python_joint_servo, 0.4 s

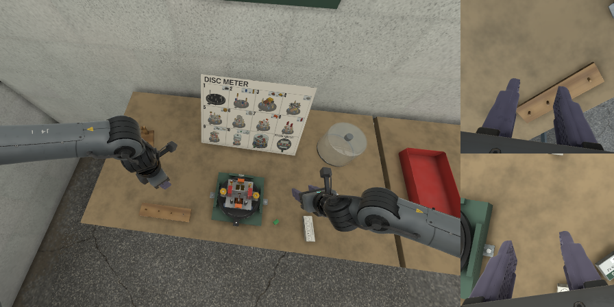R joints 75 62 -113 124 -33 -40 -67, 418 -222 134, 45 16 -88, 32 -95 -1, 50. L joints 95 49 -123 115 -61 -9 -73, 396 265 146, 0 0 -100, -71 -71 0, 40. Torso joints 546. Base. Head 7 66. Camera 219 7 836, 40 5 -91, 12 -99 0
right.servo_j([1.309, 1.079, -1.966, 2.167, -0.579, -0.695, -1.176])
right.gripper.move(0.050)
left.servo_j([1.651, 0.859, -2.152, 1.999, -1.071, -0.161, -1.273])
left.gripper.move(0.040)
torso.move(0.546)
base.move(0.000, 0.000, 0.000)
head.move(0.123, 1.152)

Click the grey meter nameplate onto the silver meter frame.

right.servo_j([1.239, 0.991, -1.787, 1.900, -1.078, -0.499, -0.363])
left.servo_j([1.649, 0.859, -2.153, 1.998, -1.070, -0.162, -1.273])
